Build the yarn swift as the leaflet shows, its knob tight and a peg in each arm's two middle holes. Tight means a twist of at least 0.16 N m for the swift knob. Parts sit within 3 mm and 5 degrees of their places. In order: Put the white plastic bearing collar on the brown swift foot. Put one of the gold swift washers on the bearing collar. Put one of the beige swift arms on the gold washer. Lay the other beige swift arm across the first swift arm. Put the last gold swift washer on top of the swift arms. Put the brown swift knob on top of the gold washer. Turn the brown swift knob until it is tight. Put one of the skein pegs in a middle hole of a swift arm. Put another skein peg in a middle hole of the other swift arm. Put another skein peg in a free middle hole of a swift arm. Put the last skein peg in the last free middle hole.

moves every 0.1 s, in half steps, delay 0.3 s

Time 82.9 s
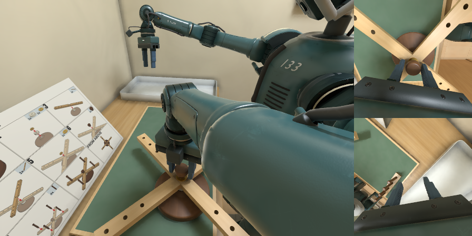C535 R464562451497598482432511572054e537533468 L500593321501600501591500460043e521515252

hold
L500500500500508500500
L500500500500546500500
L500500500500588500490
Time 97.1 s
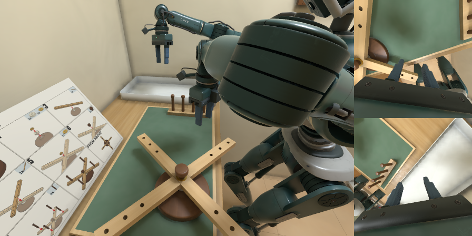C535 R479562466497598482432511572054e551533484 L520582368501600501566499575047e521514294

L516500597502464500500e502494598
L516500599502464500500e508498600
L516500597500464500496e514502595
L518500595500464500500e520504593
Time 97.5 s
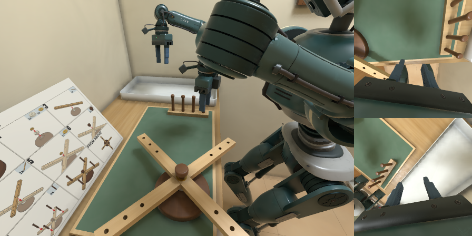C535 R479562466497598482432511572054e551533484 L524582389501600501543499590044e518511316

L516502589502468500500e524506585
L511508568502474500500
L506516542502482500500
L501512518502490502500
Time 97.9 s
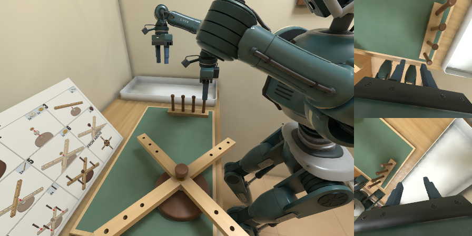C535 R479562466497598482432511572054e551533484 L527582411501600500516500599040e521511338

L500506504
L500502500500500500500
hold
hold
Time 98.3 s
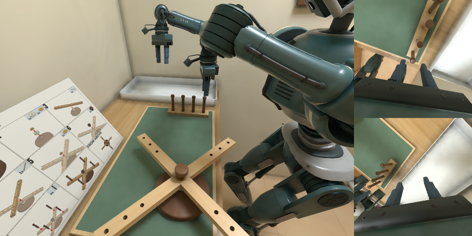C535 R479562466497598482432511572054e551533484 L529585421501600501502499600040e524513348

hold
L500514498500500500494
L500528498500500500493
L500534498
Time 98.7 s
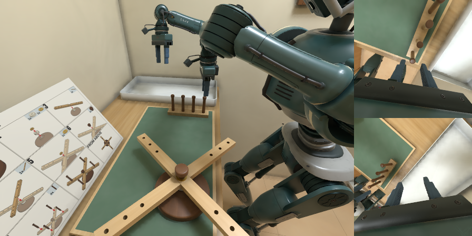C535 R479562466497598482432511572054e551533484 L529585421501600501501499600040e524513348

L498532500
L498530500
L500526500
L500516500
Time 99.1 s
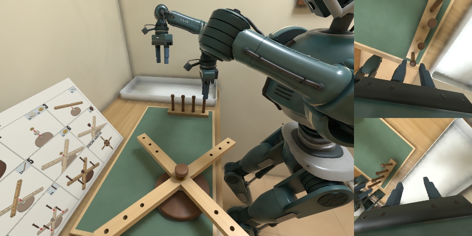C535 R479562466497598482432511572054e551533484 L529589421501600501501499600033e523515349

L500506500
hold
L500500500500500500467
hold
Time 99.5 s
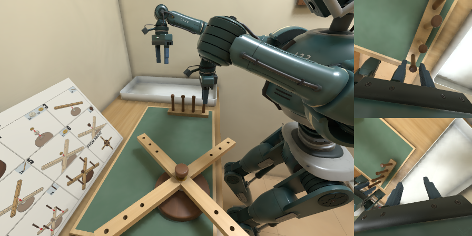C535 R479562466497598482432511572054e551533484 L529595421501600501501499600033e522518349

hold
hold
hold
hold
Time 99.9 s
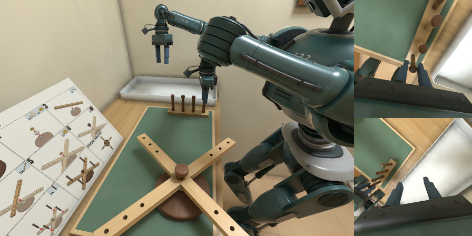C535 R479562466497598482432511572054e551533484 L529595421501600501501499600020e522518349

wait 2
L500474500
L498450494500496500500
L485448469498486500500
L472460441498474500500
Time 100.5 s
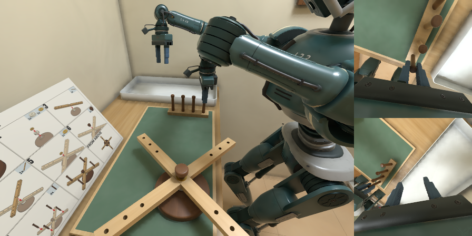C535 R479562466497598482432511572054e551533484 L529595421501600501501499600017e522518349

L461472420500470500500e489466420
L456480408500468500500
L454484404500468500500
L452486404500468500500
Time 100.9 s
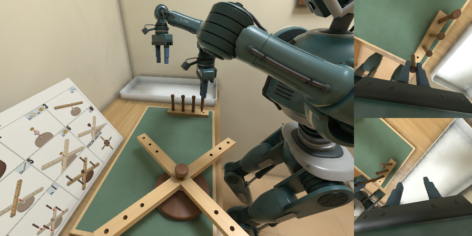C535 R479562466497598482432511572054e551533484 L524585412500600501488499599017e521512342

L452486402498468500500
L454484404498470500500e508486414
L454484404498470500500e514488413
L454484404500468500500e516496415
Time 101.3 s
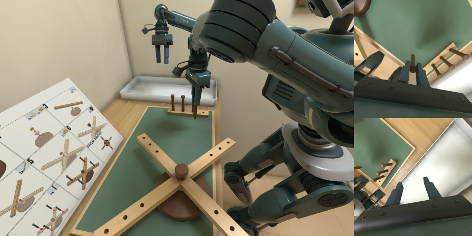C535 R479562466497598482432511572054e551533483 L516582394500600501467499594017e520507321

L454484404500468500500e521500419
L452484404498468500500e523500425
L454484404498468500500e525504429
L452484404500468500500e527506433
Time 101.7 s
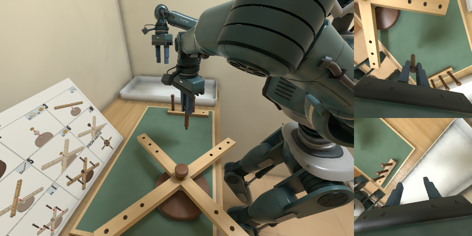C535 R479562466497598482432511572054e551533484 L504578370500600501443499582017e522505301

L452486404500470500500
L454484406498470500500
L454484404498468500500
L454484404500468500500
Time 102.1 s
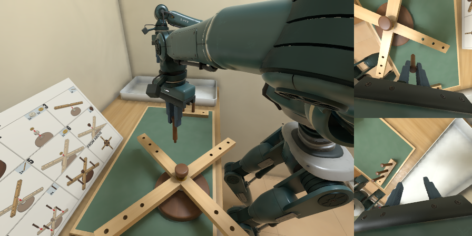C535 R479562466497598482432511572054e551533484 L494575349500600501425499566017e528506285

L454484404500468500500e525508465
L452484404498468500500e521504473
L452484406498470500500e513518473
L454486406500470500500e509526474
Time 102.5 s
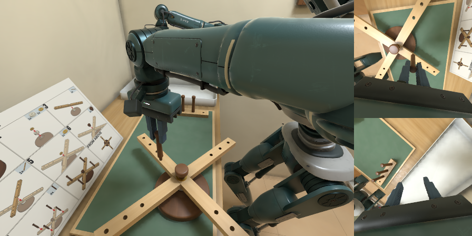C535 R479562466497598482432511572054e551533484 L484571328500600501412500547017e534510273

L456490406500468500500
L456494412498470502500
L469514439498476500500
L485532471498484500500
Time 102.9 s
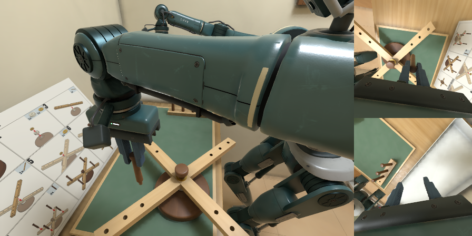C535 R479562466497598482432511572054e551533484 L474568307501600501403500525017e537513267

L494526488
L498510498500498502500
hold
L500500502
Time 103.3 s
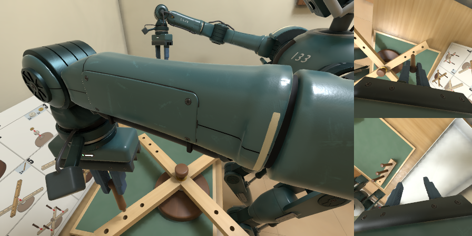C535 R479562466497598482432511572054e551533484 L469572295500600500400500509017e537516266

hold
L500500500
L500502500
L500512500
L498524498
L498524498
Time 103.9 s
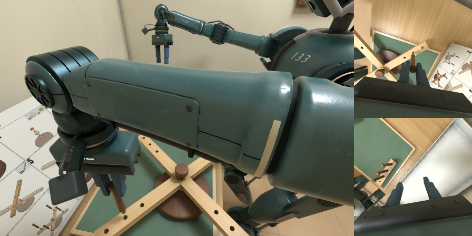C535 R479562466497598482432511572054e551533484 L469572295500600500400500509017e537517265

L500518500
L500514500
L500514500
L500520500
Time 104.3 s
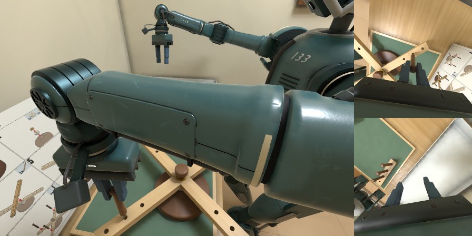C535 R479562466497598482432511572054e551533484 L468576295500600500400500509017e537518265

L500522500
L500516500
hold
hold
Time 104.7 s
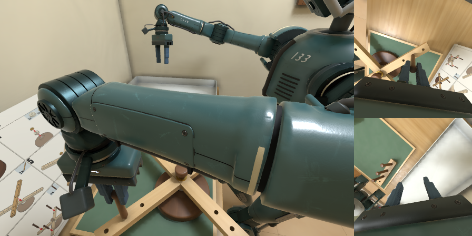C535 R479562466497598482432511572054e551533484 L468579295500600500400500509017e537520265

hold
L500500500500500498516
hold
hold
hold
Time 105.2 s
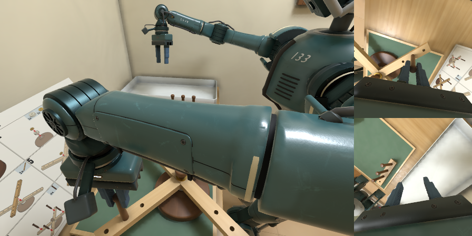C535 R479562466497598482432511572054e551533484 L468582295500600500400500509017e537520264

hold
hold
L500486500
L500462500
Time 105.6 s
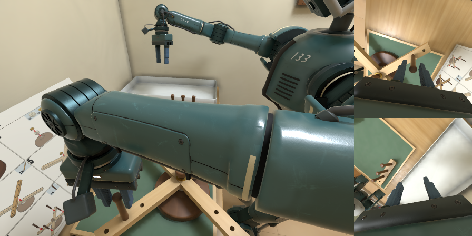C535 R479562466497598482432511572054e551533484 L468582295500600500400500509033e536520265

L507452514500504500500
L516460539500514500500
L525478565500520500500
L532496585500524500500
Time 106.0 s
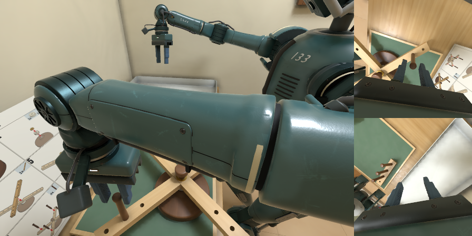C535 R479562466497598482432511572054e551533484 L468578295500600500400500509033e537519265

L536506595500524500500
L538510598500524500500
L538510596500522500503e479484535
L536510599500522500500e478482541
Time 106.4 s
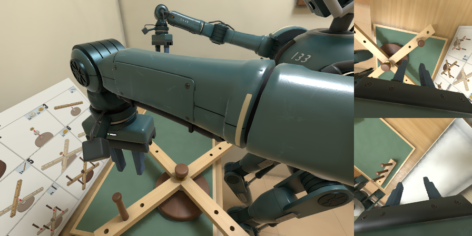C535 R479562466497598482432511572054e551533484 L474573311500600500403500524033e536516267

L536508599502524500500e474484545
L538508598502524498500
L538508596500522498500
L536508597500522500500
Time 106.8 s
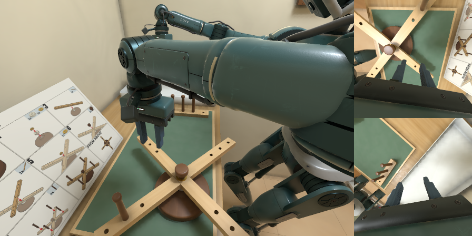C535 R479562466497598482432511572054e551534483 L482575333500600500409500541036e531513274

L536508597502524500500
L536508597502524500500e477490569
L536510597500524500500e479490575
L538508598500524500500e481496579
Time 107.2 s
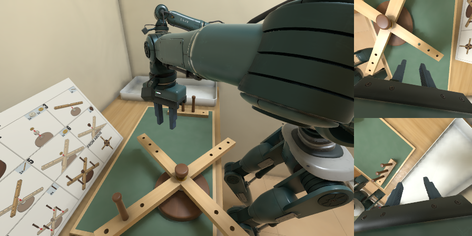C535 R479562466497598482432511572054e551533484 L489576351500600499416501554036e525511286

L538508598500522500503e483502581
L536508599502522500500e488502585
L538508596502524500500
L538508596500524500500
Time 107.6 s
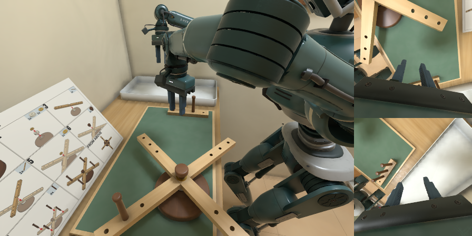C535 R479562466497598482432511572054e551533484 L498578375500600499429501570036e520510303

L536510597500522500500
L536510597502522500500
L538508596502524500500
L538508594500524500500
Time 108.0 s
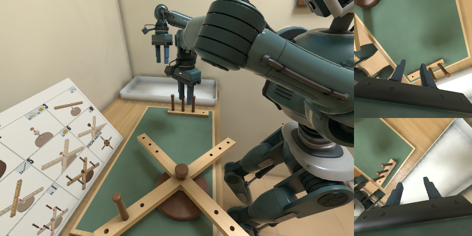C535 R479562466497598482432511572054e551533484 L506580397501600499442501582039e518511322

L531512581500520500500e523514577
L520518555502514500500
L509516528502508500500
L502510512
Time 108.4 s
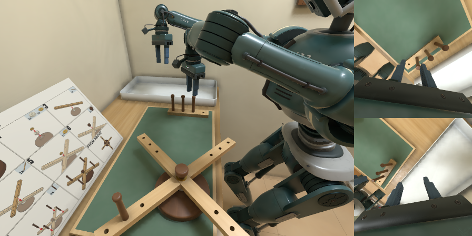C535 R479562466497598482432511572054e551533484 L514582418501600499457501590039e520515342

hold
hold
hold
L500516498500500500495
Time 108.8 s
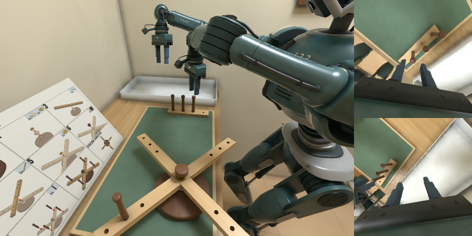C535 R479562466497598482432511572054e551533484 L516585424501600500462500593039e523517350

L500530498
L500536498502500502500
L500532500
L500530500500500500500
L500526500
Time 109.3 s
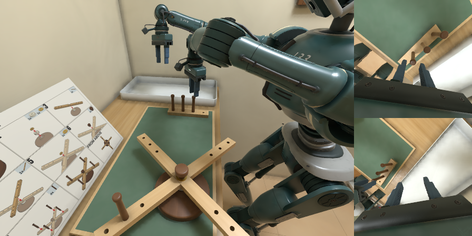C535 R479562466497598482432511572054e551533484 L516587423501600500462500593034e522519350

L500516500
hold
hold
L500500500500500500467
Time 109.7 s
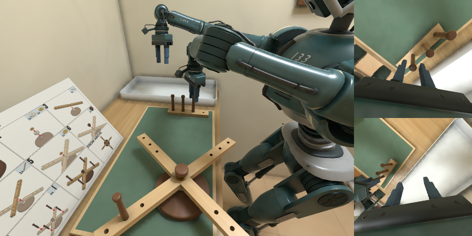C535 R479562466497598482432511572054e551533484 L516595423500600501462500593034e521522350

hold
hold
hold
hold
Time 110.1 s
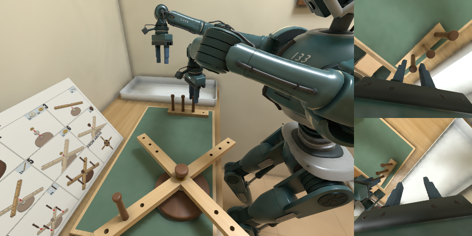C535 R479562466497598482432511572054e551533484 L516595423500600501462500593029e521522350

hold
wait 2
L500474500
L500450496
L501436480
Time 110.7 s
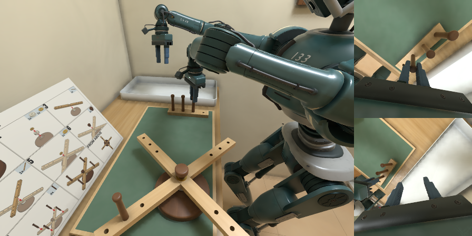C535 R479562466497598482432511572054e551533484 L516595423500600501462500593016e521522350

L502438458
L505456428
L506478406e486466408
L506488394e490470398
